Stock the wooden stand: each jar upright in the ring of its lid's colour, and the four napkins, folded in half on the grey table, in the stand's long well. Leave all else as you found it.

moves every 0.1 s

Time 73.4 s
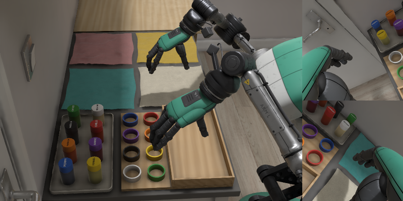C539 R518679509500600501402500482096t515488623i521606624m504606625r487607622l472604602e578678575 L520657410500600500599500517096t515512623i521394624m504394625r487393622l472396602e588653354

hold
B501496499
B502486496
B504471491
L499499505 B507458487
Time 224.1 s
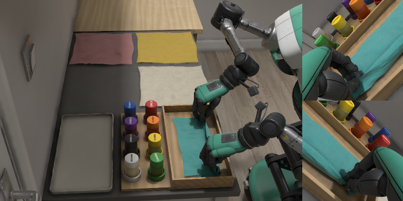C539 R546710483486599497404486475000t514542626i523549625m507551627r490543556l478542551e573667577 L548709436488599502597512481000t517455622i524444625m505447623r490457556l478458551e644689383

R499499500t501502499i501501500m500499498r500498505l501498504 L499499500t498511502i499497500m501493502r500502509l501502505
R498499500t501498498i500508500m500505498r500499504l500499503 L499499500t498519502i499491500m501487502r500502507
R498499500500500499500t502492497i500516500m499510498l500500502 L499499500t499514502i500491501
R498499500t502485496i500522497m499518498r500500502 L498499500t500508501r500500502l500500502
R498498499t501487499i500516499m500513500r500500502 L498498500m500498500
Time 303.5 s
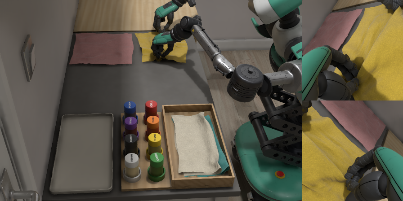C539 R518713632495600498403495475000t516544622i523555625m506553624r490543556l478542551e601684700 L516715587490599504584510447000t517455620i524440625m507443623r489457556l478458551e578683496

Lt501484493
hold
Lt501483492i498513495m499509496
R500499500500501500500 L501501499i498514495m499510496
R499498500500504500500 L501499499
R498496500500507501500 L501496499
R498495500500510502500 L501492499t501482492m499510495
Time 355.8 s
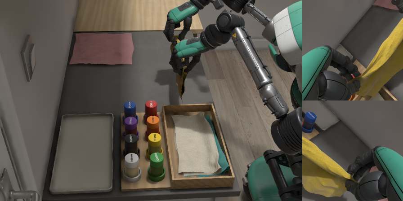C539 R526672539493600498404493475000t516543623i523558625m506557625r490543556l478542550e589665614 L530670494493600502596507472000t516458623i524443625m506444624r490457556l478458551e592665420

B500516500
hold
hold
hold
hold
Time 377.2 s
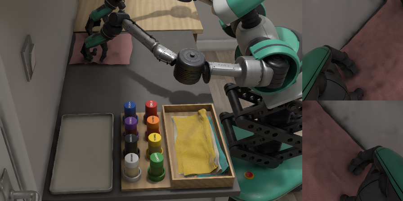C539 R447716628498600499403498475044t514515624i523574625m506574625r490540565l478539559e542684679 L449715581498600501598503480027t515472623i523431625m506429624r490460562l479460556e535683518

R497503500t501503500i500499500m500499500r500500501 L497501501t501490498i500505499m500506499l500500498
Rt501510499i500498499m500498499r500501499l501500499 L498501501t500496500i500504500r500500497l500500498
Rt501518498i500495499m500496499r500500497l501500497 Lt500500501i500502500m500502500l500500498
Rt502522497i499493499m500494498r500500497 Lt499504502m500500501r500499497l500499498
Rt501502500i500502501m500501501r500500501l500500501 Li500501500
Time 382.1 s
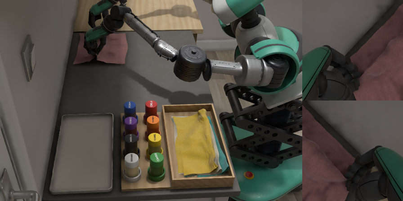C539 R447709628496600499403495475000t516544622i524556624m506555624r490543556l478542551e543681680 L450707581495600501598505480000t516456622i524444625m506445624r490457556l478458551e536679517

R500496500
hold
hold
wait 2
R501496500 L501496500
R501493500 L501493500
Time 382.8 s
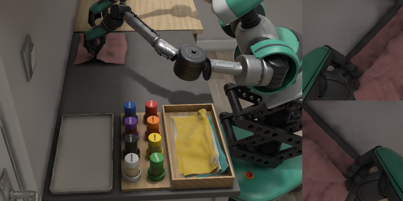C539 R447708628496600499403495475000t516544622i524556624m506555624r490543556l478542551e543680679 L450706581495600501598505480000t516456622i524444625m506445624r490457556l478458551e536679517

R500490500 L501490500
R500490500 L501490500
R500488500 L501488500
R501487500 L502487500
R501486499 L502485500
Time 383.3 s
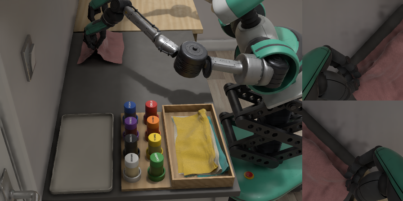C539 R447702628496600499403495475000t516544622i524556624m506555624r490543556l478542551e543678678 L450700581495600501598505480000t516456622i524444625m506445624r490457556l478458551e536676518

R501485499 L502485500
R501484500 L502485500
R501484500 L502484500
R501483500 L503483500
R502483500 L503483500
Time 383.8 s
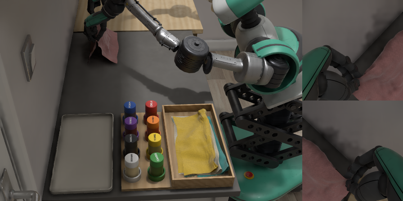C539 R448693628496600499403495475000t516544622i524556624m506555624r490543556l478542551e542675676 L451691581495600501598505480000t516456622i524444625m506445624r490457556l478458551e537673520

R503484500 L503484500
R503484500 L503484500
R504485501 L504485500
R504486500 L504486500
R504487500 L503487500
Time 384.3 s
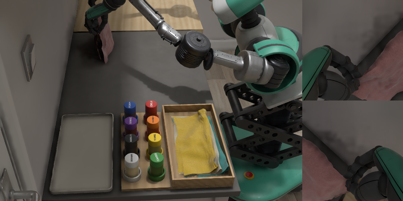C539 R449686628496600499403495475000t516544622i524556624m506555624r490543556l478542551e542672675 L453684581495600501598505480000t516456622i524444625m506445624r490457556l478458551e538669522

R504488500 L503488500
R504490501 L503490500
R503492500 L503491500
R502495500
R501497500
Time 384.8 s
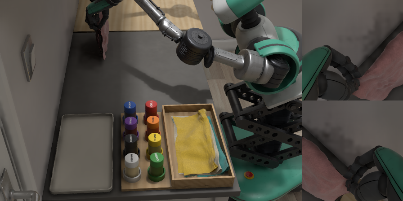C539 R451682628496600499403495475000t516544622i524556624m506555624r490543556l478542551e542670675 L454680581495600501598505480000t516456622i524444625m506445624r490457556l478458551e538667523

R500499500
hold
hold
hold
hold
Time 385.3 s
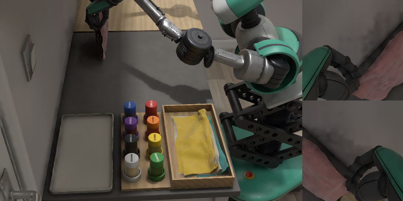C539 R451682628496600499403495475000t516544622i524556624m506555624r490543556l478542551e542670675 L454680581495600501598505480000t516456622i524444625m506445624r490457556l478458551e538667523

hold
hold
hold
hold
hold
hold
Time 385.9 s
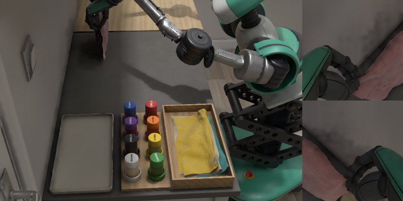C539 R451682628496600499403495475000t516544622i524556624m506555624r490543556l478542551e542670675 L454680581495600501598505480000t516456622i524444625m506445624r490457556l478458551e538667523

R501499498 L500499498
R501499495 L501499495e501498494
R501499493 L501499493e501497493
R501499493 L501499493
R501499493 L501499493
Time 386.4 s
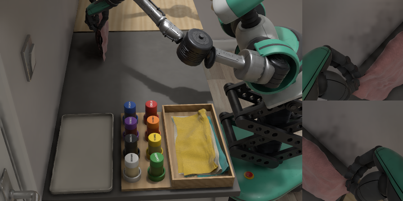C539 R451681626495600499403495474000t516544622i524556624m506555624r490543556l478542551e542670674 L454679579495600501598505480000t516456622i524444625m506445624r490457556l478458551e539666521

R501501493 L502501493
R501500494 L501501493
R501500494 L501500494
R502499495 L502499495
R502500495 L502499496
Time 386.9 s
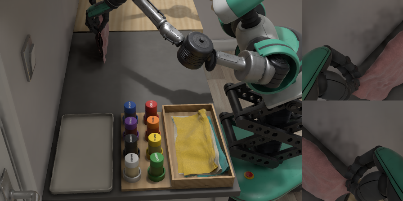C539 R451682623496600499403495475000t516544622i524556624m506555624r490543556l478542551e541670673 L455680575495600501598505480000t516456622i524444625m506445624r490457556l478458551e539667517

R502501496 L502501496
R502502497 L502502497
R503503498 L503504498
R504504499 L504505499
R505505499499500501500 L505505499
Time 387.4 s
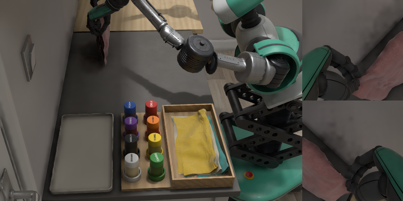C539 R453683621495600499403495475000t516544622i524556624m506555624r490543556l478542551e542670673 L456682574495600501598505480000t516456622i524444625m506445624r490457556l478458551e539668514

R506506500 L506505499
R508505501 L508504500
R510504501 L510504500500500501500
R512503500 L512503501
R514503500500500501500 L513503501
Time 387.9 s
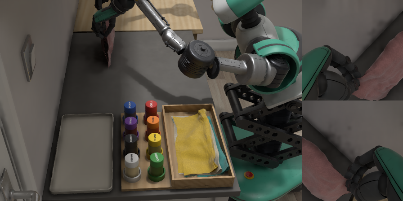C539 R458686621494600498403494475000t516544622i524556624m506555624r490543556l478542551e544672678 L461684574494600501598506480000t516456622i524444625m506445624r490457556l478458551e539670509

R514503501 L514503501
R515504502 L515504501501500501500e503500487
R515505501e509502511 L515505501
R514506500500500501500e511501512 L515506501
R514507500 L515507501500500501500
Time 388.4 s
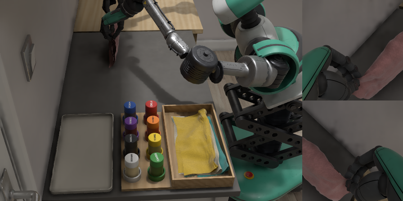C539 R465689622492600498404492475000t516544622i524556624m506555624r490543556l478542551e549674684 L469687575492600502598508480000t516456622i524444625m506445624r490457556l478458551e541671502

R515508501499500501500 L515509501
R514510501 L514510501500500501500
R514510501500500501500 L514510501500500501500
R514511501500499502500 L514510501500500501500
R514510501 L514510501500500501500
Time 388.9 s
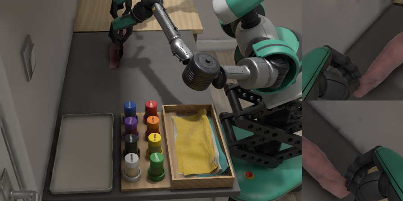C539 R473695622489599497404489474000t516544622i524556624m506555624r490543556l478542551e554677690 L476693575490599502598510481000t516456622i524444625m506445624r490457556l478458551e542673497

R514511501499500501500 L514511501501500501500
R513512501499500501500 L513512501501500502500
R513512500500500502500 L513512500
R512512500500500502500 L513512501500500502500
R512512501 L512512501
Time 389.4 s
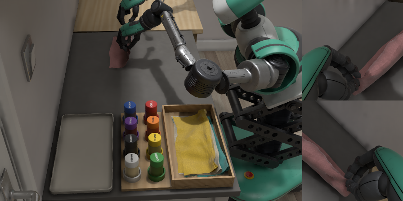C539 R479701623486599496404486475000t516544622i524556624m506555624r490543556l478542551e560680695 L483699576486599503597514481000t516456622i524444625m506445624r490457556l478458551e544677492

R511512501499500501500 L511511501500500501500
R510511500499500502500 L510510500500500502500e503502493
R509510500 L509510500e503501494
R508509500500500501500 L508510501501500501500
R507508501500500502500 L507508501501500501500
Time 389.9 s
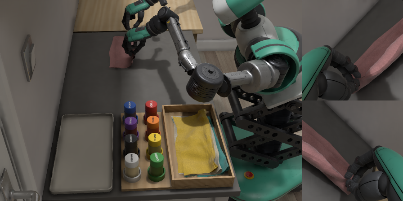C539 R484707623484599495405483475000t516544622i524556624m506555624r490543556l478542551e564683698 L487705576484599504597517481000t516456622i524444625m506445624r490457556l478458551e545678489

R507510501 L507509500500500501500
R506508501499500501500 L507508500500500502500
R506507500499500501500 L506508500
R505507500 L505507500500501501500
R505507500500500501500 L505506500500500501500
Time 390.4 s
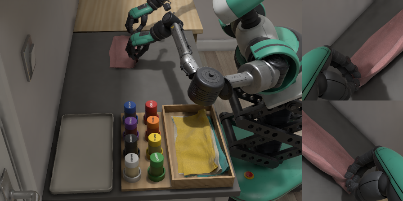C539 R487711623482598495405481475000t516544622i524556624m506555624r490543556l478542551e568685701 L490709576481598504596519481000t516456622i524444625m506445624r490457556l478458551e546681487

R504506500 L504506500500500501500
R504505501500500502500 L503505500500500501500
R503504500 L503505500
R502503500
L501501500
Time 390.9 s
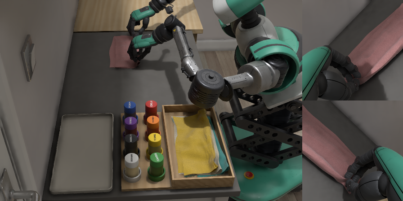C539 R488714623480598495405479475000t516544622i524556624m506555624r490543556l478542551e570686702 L491712576480598504596520481000t516456622i524444625m506445624r490457556l478458551e546682486

hold
hold
L500499500500500501500
R500499500t500505498i499497499m500498498r500499502l500499501 Lt500496498i499504498m500502499r500501502l501500501
Rt500496501i500502500m500503500r500498507l501499503 Lt499505501i499499500m500497501r500504504l501501503
Rt499489502i500505501m500506501r500498506l501498507 Lt499511503i500495501m500494502r500502508l501503506
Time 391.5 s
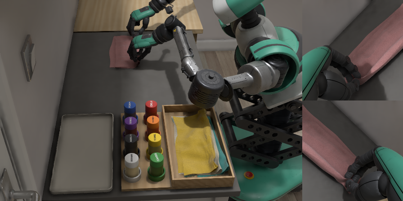C539 R488714623480598495405479475000t516542622i523557624m506556624r490541560l478541553e570686702 L491712576479598504596521481000t516458622i523444625m506444624r490459559l479459553e546682486

Rt499488503i500505501m500506502l501499504 Lt499512503i500494501m500493502r500501507l501502507
Rr500500502 Lr500500505l500501505
Rt500497501r500500502l500500502 Lt500503500i500498500m500498500
Lr500500501l500500501
Rt500498500i500502500m500502500r500500502 Lt500502500i500498500m500499500r500500501
R501499500500500499500t500497500i500503500m500503500r500500502l500500501 L501500500500500499500t500503500i500497500m500497500
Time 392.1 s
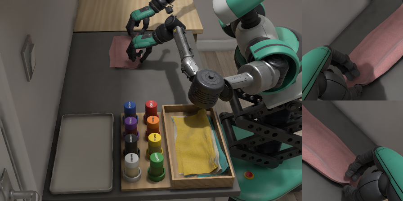C539 R488714623480598495405479475014t515532625i523561625m506562626r490541564l478540558e570686702 L491712576479598504596521481015t515468624i524438625m506438625r490460566l479461559e546682486

R501499500500500498500t500498500i500502500m500502500 L501500500500500498500
R500499500501500497500t500495500i500505500m500505500 L500499501500500497500t500505500i500496500m500495500
R500499500501500496500t500498500i500502500m500502500r500500501l500499501 L500499501499500496500t500502500i500498500m500498500
R501499500501500495500t500494500i500506500m500506500 L501499500499500495500t500506500i500494500m500495500
R501499500501500495500t500498500i500502500m500502500 L501499500499500494500t500502500i500498500m500498500
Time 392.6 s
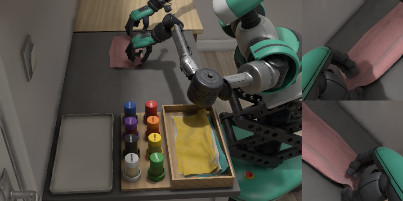C539 R488713623485599496404484475024t515528625i523566625m506566626r490540566l478539559e568685701 L492712576484599503597516481024t515472624i524434625m506433625r490460566l479461559e545682487

R501499500502500495500t500493500i500507500m500507500l501500500 L501499500499500494500t500507500i500494500m500494500
R500499500502500494500t500499500i500501500m500501500 L501499500499500494500t500502500i500498500m500498500
R500499500501500494500t500494500i500506500m500506500 L500500499499500494500t500507500i500493500m500493500e499495503
R500499500501500494500t500498500i500501500m500501500 L500500500499500494500t500502500i500498500m500498500
R501500501502500494500t500493500i500507500m500507500 L501500500499500495500t500507500i500494500m500493500
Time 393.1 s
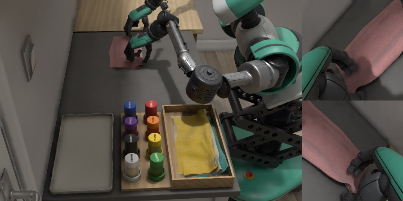C539 R489713624497600498403496475038t515521625i523573625m506573626r490541566l479539560e564684698 L492712576497600501598503481039t515480624i524426626m506426625r490460566l479461559e544680490

R500501501502500495500t500493500i500506500m500506500e495493496 L501500500499500495500t500506500i500495500m500495500
R500501500501500495500 L500500499499500495500
R500500500501500496500 L499501499499500495500
R500503500 L499503500499500497500
R500503500500500499500 L500504500
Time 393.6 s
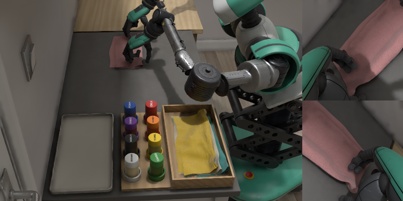C539 R489714624504600501403504475050t514514625i523579625m506579626r490541566l479539560e562682697 L493712576505600499598495481050t515486624i524421626m506421625r490460566l479461559e543680492

R500502500 L501504500
R500502501 L501503500
L500502500
R500501500 L498501500
R499500500 L497501500
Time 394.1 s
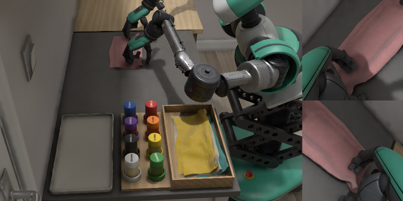C539 R489715624505600501403505475050t514514625i523579625m506579625r490541566l479539560e562683697 L492714576505600499598495480050t515486624i524421626m506421625r490460566l479461559e543680491

R498500500 L496500500
R498500500 L496500499
R498500499m500501500 L496500499i500499500
R498500499 L495500500
R497500500 L495500500
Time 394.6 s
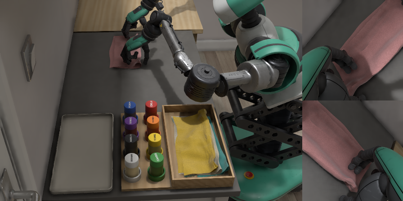C539 R488715624505600501403505475050t514514625i523579625m506579625r490541566l479539560e561682696 L490714576505600499598495480050t515486624i524421625m506421625r490460566l479461559e543681492

L495500500m500499500
R498500500m500502500 L496500500
Li500499500
R499500500 L498500499
R500498500 L499498499i500498500
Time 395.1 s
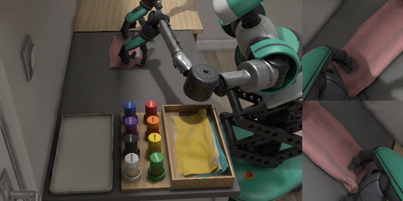C539 R487715624505600501403505475051t514514625i523579625m506579625r490541566l479539560e560682696 L488714576505600499598495480050t515486624i524421625m506421625r490460566l479461559e542681493

R500495500500500501500 L500496500500500501500
R501492500500500502500 L501492500500500503500i500499500
R502490500499500503500t501503500i500498500m500498500 L502489500501500503500t500498500i500503500m500502500
R504488500499500504500t501504500 L505488500501500504500t501495500i500502500
R505487501499500505500t501509499i500496500m500496500r500500498l500500498 L508488501501500504500t500498500i500502500
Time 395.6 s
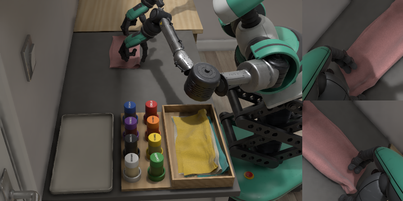C539 R488711624501600500403500475048t515516625i523578625m506579625r490541566l479539560e562682697 L489710575501600500598499480048t515485624i524422625m506422625r490460566l479461559e543680492

R505489501499500504500t500503500m500496500r500499500l499500500 L509488501501500504500t500498500i500501500m500501500
R504491500499500503500t500504500m500498500r500500499l499500500 L508490500501500504500t500494499i500504499m500504499r500500498l500500499
R503494500499500502500t500499500i500499500m500499500r500500501l500500501 L505494500t500501500i500501500m500501500r499500500l500500501
R502496500500500502500t500504500i500498500m500498500 L503497500500500501500t500494500i500503500m500503500r500500499l500500499
R500498500500500501500t500499500i500499500m500499500 Lt500501501r500500501l500500501
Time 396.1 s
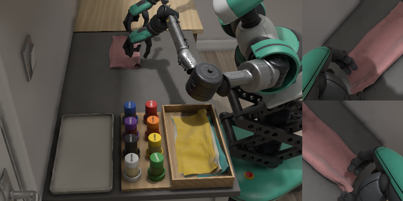C539 R489707624495600498403495475039t515521624i523574625m506575625r490540566l478539559e564682698 L492706576495600501598505480042t515481624i524424625m506424625r490460565l478461559e544678490

R500499500 L501499500t500496500
Lt500502500
hold
L500500500t500502500
R500501500 L500501500
R499504500 L499503500
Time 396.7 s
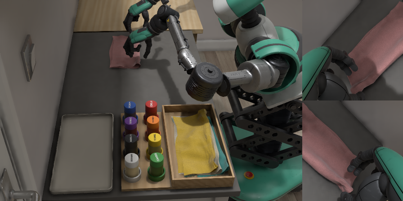C539 R489708624495600498403494475039t515520624i523574625m506575625r490540566l479539559e564682698 L492706576495600501598505480040t515481624i524426625m506426625r490460566l478461560e544678490

R498507499 L499507500
R497510499 L499510500
R497510499 L499511500
R497510499 L498509500
R498508499 L499508500e500501499
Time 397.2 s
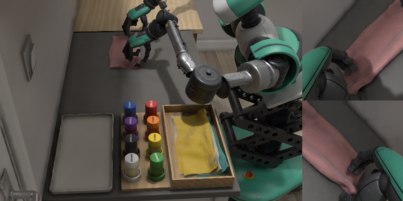C539 R487713623495600498403495475039t515520624i523574625m506575625r490540566l479539559e564683698 L491711576495600501598505480040t515481624i524426625m506426625r490460566l478461560e544681490

R499507500 L500507499e501500498
R500506501 L500506499
R500505500 L500505500
R500506500 L501505500
R500504500t500502500i500498500m500498500 L500504500t500498500i500502500m500502500
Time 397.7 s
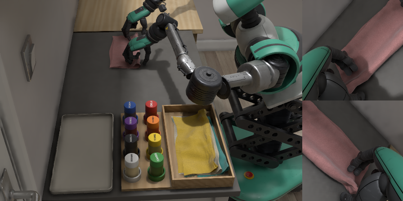C539 R487715624495600498403494475040t515520624i523574625m506575625r490540566l479539559e564684698 L491714576495600501598505480040t515481624i524426625m506426625r490460566l478461560e544681489

R500503500t500504500i500499500m500499500 L499502500500500501500t500495500l501500499
R499503500500500501500t500508499i500497500m500497500r500500498l500500498 Lt501490498i500504499m500504499r500500497l501500497
R498503500t501514497i500494499m500494498r500500497l501500497 L498502500500500501500t501484497i499506499m500506498
R497503500500500501500 Lt501486497r500500497l501500497
Rt501515497i500494499m500494499r500500497l501501497 L498501500500500501500t501489498i500506500m500505499r500500497l501500497
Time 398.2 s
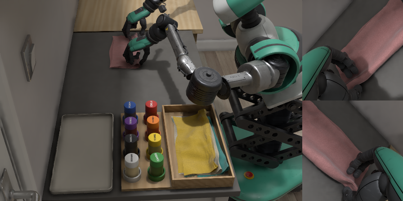C539 R487716624494600498403494475022t516531622i523567624m506568623r490540563l479539557e564685698 L491715576494600501598506480019t516467622i523433624m506433623r490460563l479461556e544682489

R499501499500500501500t500507499r500500497 Lt501491498i500506499m500505499r500500497
R499501499500500502500t500507499i499496500m500496500l500500498 L499500501500500502500t500492498i500505499m500505499r500500497l500500498
Rt500507498i499495499m500495499r500500497l500500498 Lt500494499i500505499m500505500r500500497l500500498
R499500500499500501500t501508498i499495499m500495499l500500498 Lt500496499m500504500l500500498
R498500500499500501500t501506498i500495499m500496499r500501497l500501498 L499500500501500501500t500497500i500504500m500504500r500499498l500499498
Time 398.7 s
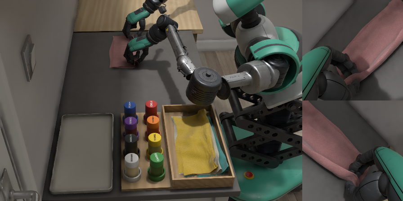C539 R486716623492600497404491475004t516542620i522560623m506561623r491540559l479540553e564685698 L490715576492600501598508480003t516458620i523440623m506440623r490460559l479461553e544682489

Rt500504499m500497499l500501498 Lt500496500i500504500m500504500r500499498
R499500500500500501500t500503500i500497500m500497500r499501498 L499499500500500501500l500499499
Rt500503500i500497500l500501499 Lt500495498i499504499m500503499r499499499l500499499
Rt500504500i500497500m500497500r499501499l500501499 Lt500494498i499505499m500504499
Rt500505499i500496499m500496499 Lr499499499l500499499
Rt500506498i500495499r500502499 Lr500498499
Rm499496499 Lt500494498i500505499m499504499
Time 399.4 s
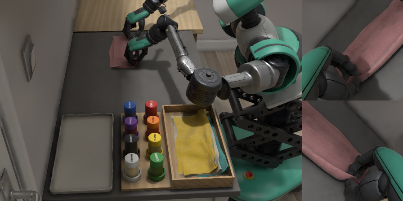C539 R485716623491600497404490475000t517543621i523558624m506558623r490543556l478542551e564685699 L489715576491600502598510480000t516456621i523443624m506444623r490458556l478458551e544682489

hold
Rt500507498m499495499 Lt500493498
Ri499494498 Li499506498m500504498
Lt500492497
Rt500508497m500495498 Lm500505498
Ri499493498 L500501500
Rt500509497
hold
Rm500494498
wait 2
Rt500510496
R500500500
L500499500
R500499500 L500498500
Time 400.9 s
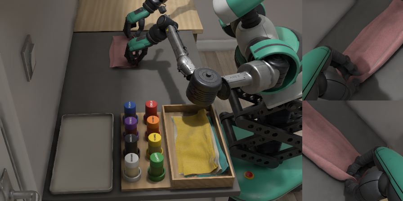C539 R485716623491600497404490475000t517543622i524557625m506557624r490543556l478542551e564685699 L489715576491600502598510480000t517456621i524443625m506445623r490457556l478458551e544682489

R500498500 L500497500
R500496500 L500495500
R500495499 L500494500
R500494499 L499494500
R499494499 L499493500
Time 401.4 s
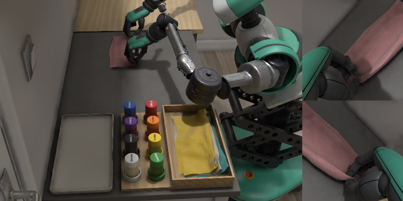C539 R485714623491600497404490475000t517543622i524557625m506557624r490543556l478542551e564685698 L489713576491600502598510480000t517456621i524443625m506445623r490457556l478458551e544681489

R499493500 L499492500
R499491500 L499491500
R498489499 L498489500
R496488499 L496487500
R495486500 L495486500
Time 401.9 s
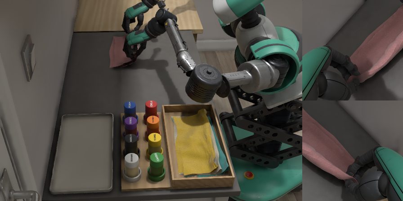C539 R484710623491600497404490475000t517543622i524557625m506557624r490543556l478542551e562683697 L488708576491600502598509480000t517456621i524443625m506445623r490457556l478458551e544680490

R495484500 L495485500
R494483499500500499500e494491495 L494483500500500499500e500490504
R493481499 L493482499
R492480499 L492480499
R492479500 L492479499
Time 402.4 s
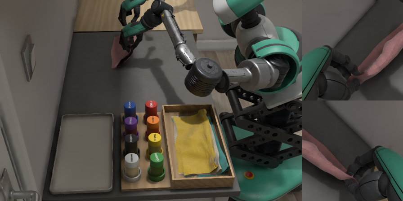C539 R480700622492600497404491475000t517543622i524557625m506557624r490543556l478542551e559679694 L484699576492600502598508480000t517456621i524443625m506445623r490457556l478458551e544675493

R493478500 L493478500
R496478500 L495478500
R498479499 L497479499
R500479499501500499500 L499479499500499499500
R501480498 L501480499
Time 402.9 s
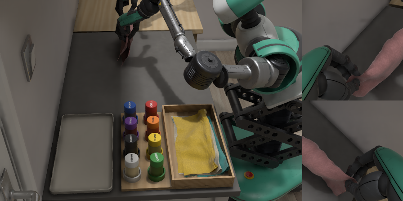C539 R478689622492600498404492474000t517543622i524557625m506557624r490543556l478542551e555675691 L482687575492600502598508481000t517456621i524443625m506445623r490457556l478458551e543671496

R502481498 L502481498
R503482498 L503481497e503489501
R503483498e498491495 L503483497
R503485497e500489496 L503485497
R504484496e499491496 L504484497
